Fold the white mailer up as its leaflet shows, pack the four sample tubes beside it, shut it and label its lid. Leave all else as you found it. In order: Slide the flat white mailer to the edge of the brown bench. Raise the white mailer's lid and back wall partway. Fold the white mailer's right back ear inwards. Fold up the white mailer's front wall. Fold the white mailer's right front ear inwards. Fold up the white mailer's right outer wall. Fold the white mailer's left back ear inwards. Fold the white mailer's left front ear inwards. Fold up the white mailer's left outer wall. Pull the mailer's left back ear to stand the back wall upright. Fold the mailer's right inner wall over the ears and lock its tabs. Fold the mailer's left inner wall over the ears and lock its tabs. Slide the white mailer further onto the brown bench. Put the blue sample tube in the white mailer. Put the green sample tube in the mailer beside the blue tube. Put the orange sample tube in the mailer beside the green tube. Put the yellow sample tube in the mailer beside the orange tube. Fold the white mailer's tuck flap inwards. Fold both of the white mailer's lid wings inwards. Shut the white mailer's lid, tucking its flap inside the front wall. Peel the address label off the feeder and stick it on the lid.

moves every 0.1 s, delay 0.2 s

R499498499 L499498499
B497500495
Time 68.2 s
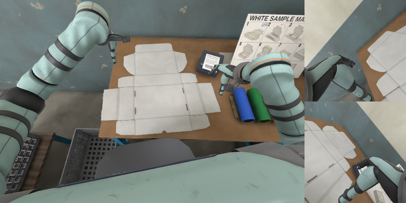C563 R564605324500600500483500598081t513490603i518589604m503590605e612599255 L461595353500600500517500402080t513510603i518411604m503410605e411580288 E490559

B488499484
L500498497 B476499468
B465499453
B457499442
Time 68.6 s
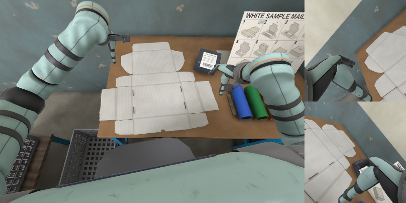C564 R564605322500600499483501599081t513490603i518589604m503590605e612598256 L462596352500600499517499402080t513510603i518411604m503410605e410580285 E490559

B452500435
B450500432
R497499501 B450500433
B454500437
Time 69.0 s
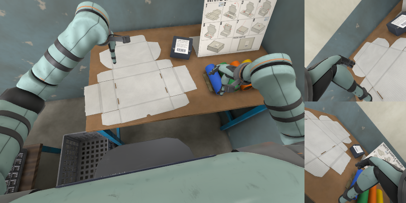C563 R564605324499600500483500598081t513490603i518589604m503590605e611599255 L461594353499600500517500402080t513510603i518411604m503410605e410581288 E490559

B461500446
B470499459
B481499474
B492499489
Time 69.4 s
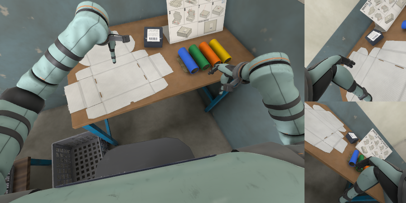C563 R564605325500600500483500598081t513490603i518589604m503590605e611599259 L461594354500600500518500402080t513510603i518411604m503410605e410581290 E490559

hold
hold
hold
hold
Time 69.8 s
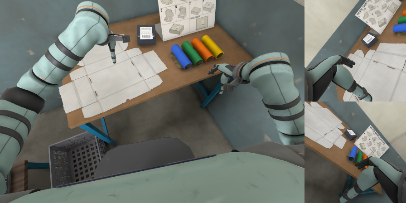C563 R564605324500600500483500598081t513490603i518589604m503590605e612599255 L461595353500600499517499402080t513510603i518411604m503410605e411580288 E490559

hold
hold
hold
hold
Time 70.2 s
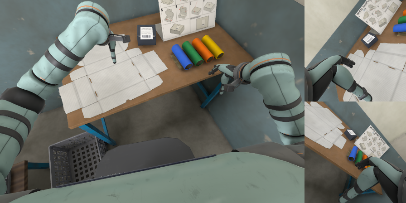C563 R564605324500600500483500598081t513490603i518589604m503590605e612599255 L461595353500600500517500402080t513510603i518411604m503410605e411580289 E490559

hold
E502498
E515488
E536472
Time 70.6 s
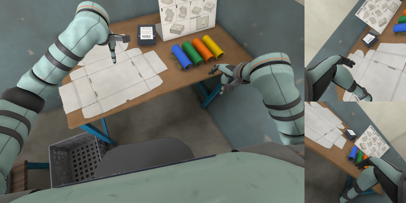C563 R564605324500600500483500599081t513490603i518589604m503590605e612599254 L462595353500600499517499402080t513510603i518411604m503410605e411580288 E490559

E549461
E543466
hold
hold
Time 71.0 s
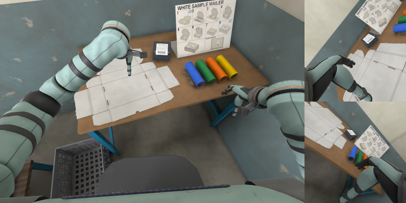C555 R580608308500600500501500600081t513490603i518589604m503590605e614601231 L484597356500600499499499400080t513510603i518411604m503410605e423583301 E500551

hold
hold
hold
hold
hold
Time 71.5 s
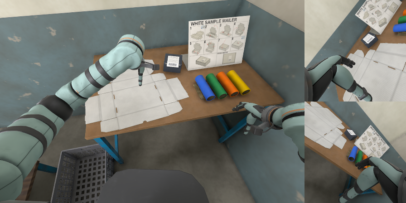C554 R582608306500600500503500600081t513490603i518589604m503590605e614602228 L487598356500600499497499400080t513510603i518411604m503410605e424583302 E502550

Lt506497501i500497499m500499500
Lt531478501i501492497m500492499
Lt549452489i503479488m500478494
Lt544430472i504473481m500472489
Lt512423460i504476481m500474486
Lt490443467i502485486m500481486
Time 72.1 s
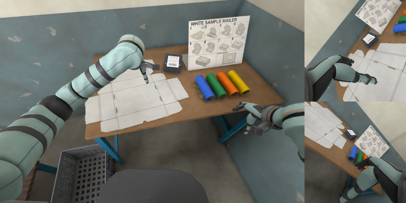C554 R582608306500600500503500600081t513490603i518589604m503590605e614602228 L487598356500600499497499400058t565459590i521388591m503387598e425583302 E502550

Li501495494
Lt487488494i500498497m500494494
Lt492495499i500500499
Rt506503501i500503499m500501500 Li500500499
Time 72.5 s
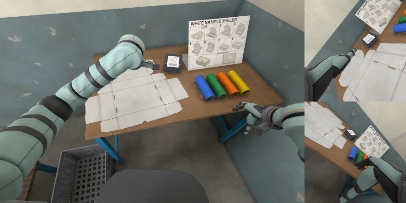C554 R582608306500600500503500600081t513490603i518589604m503590605e614602228 L487598356500600499497499400025t551415563i522381584m503372587e425583302 E502550

Rt531522501i501508497m500508499 Lt497498499
Rt549548489i503521488m500521494 Li500499499
Rt544570472i504527481m500528489 Li500499499
Rt512577460i504524481m500526486 Lt501500500i501497496
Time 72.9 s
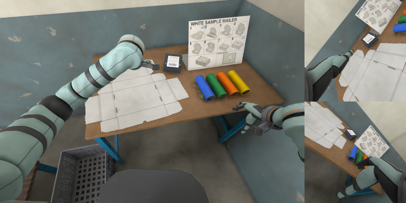C554 R582608306500600500503500600073t551517602i519602598m503603603e614602228 L487598356500600499497499400023t547413563i522383585m503372586e424583302 E502550

Rt489558467i502515486m500519486
Rt481533480i501505494
Rt486512494i500502497m500506494
Rt492504499i500500499 Lt499499500
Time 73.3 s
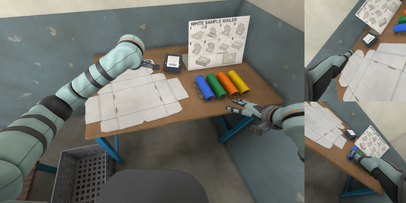C554 R582608306500600500503500600027t554583564i522620583m503626589e614602228 L487598356500600499497499400024t548413562i522382585m503372586e424583302 E502550

R499501499t496502500i500500499e510491499 L499502499
R499509499e525478497 L499510499e500510502
R497518501500500502500i500501499e547445499 L499518499t499500500e499519504
R498525501499500502500i500501499e552411509 L499523500499500500500e499524505
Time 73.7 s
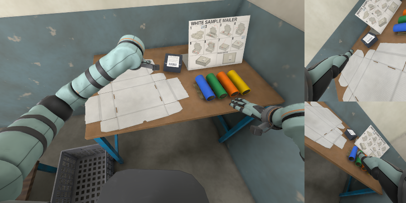C554 R582609305500600500503500600023t547587563i522617586m503628586e619595227 L487599355500600500497499400023t547413562i522382585m503371586e424584302 E502550

R501529501498500500500i501503496e530436514 L499524500e498524505
R501529501497500499500t501500500e508488511 L499522500e497522506
R500526500497500500500e501515507 L499519499e497520507
R499523500498500500500e501519505 L499514498e496516509
